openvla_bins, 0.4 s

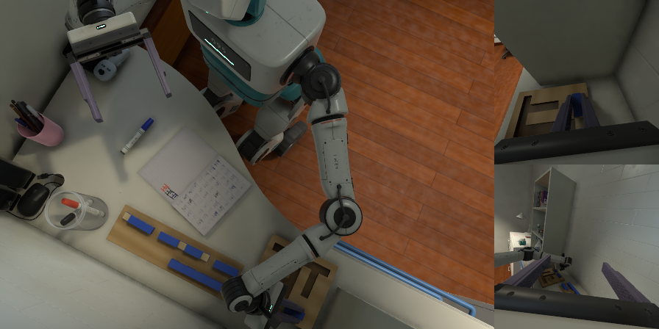R -221 -120 704, 39 92 -8, -92 37 -15, 128. L 136 413 1006, 62 44 64, -45 88 -17, 21. Base. Camera 1104, 1 -19 -98

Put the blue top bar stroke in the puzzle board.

128 128 128 128 128 128 255 128 127 129 127 129 128 0 128 128 128
